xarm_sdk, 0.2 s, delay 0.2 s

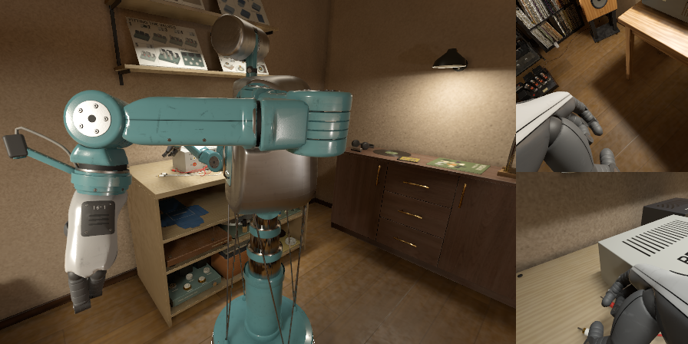R 496 -543 933, 67 -8 -74, -29 -94 -16, 14, tips 17 27 107, 18 67 108, 6 44 74. L 336 593 1028, 43 -33 -84, 38 -78 50, 12, tips 17 -28 106, 17 -66 108, 6 -44 74. Base. Camera 122 910 1276, -10 -95 -29, -100 10 1
right.set_servo_cartesian([496.2, -543.3, 932.9, -167.9, -40.8, -24.9])
right.set_gripper_position(124)
right.move_thumb(17.2, 26.6, 106.6)
right.move_index(17.6, 67.5, 107.8)
right.move_middle(5.7, 43.7, 74.4)
left.set_servo_cartesian([335.8, 593.1, 1028.3, 149.4, -12.5, 32.9])
left.set_gripper_position(107)
left.move_thumb(16.9, -27.9, 106.5)
left.move_index(17.4, -66.4, 108.1)
left.move_middle(6.3, -43.6, 74.2)
base.move(0.0, 0.0, 0.0)

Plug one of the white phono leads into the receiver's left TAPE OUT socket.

right.set_servo_cartesian([522.9, -562.5, 881.7, -162.6, -39.2, -32.2])
right.move_thumb(17.3, 26.9, 106.6)
right.move_index(17.1, 67.2, 107.9)
right.move_middle(5.7, 43.7, 74.5)
left.move_thumb(16.9, -28.0, 106.5)
left.move_middle(6.3, -43.9, 73.4)
base.move(-0.2, 0.0, 0.0)
